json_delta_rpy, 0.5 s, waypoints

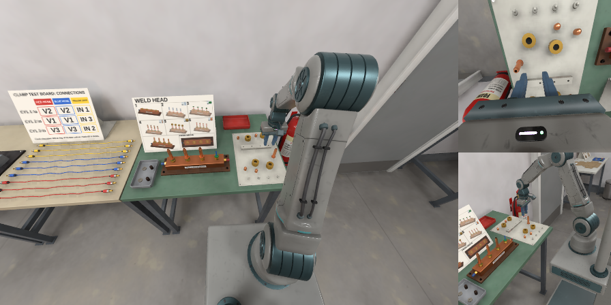R 529 -79 121, 0 0 -100, -3 100 0, 30. Base. Head -2 50. Camera 1 147 678, 65 -3 -76, -4 -100 0

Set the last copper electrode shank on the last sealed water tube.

{"arm": {"position": {"x": 4.0, "y": -48.5, "z": -26.7}, "rotation": {"roll": -0.3, "pitch": 0.2, "yaw": -0.2}}, "base": {"forward": 0.1, "left": 0.0, "turn_left": 0.0}, "head": {"pan": 0.1, "tilt": 0.0}}
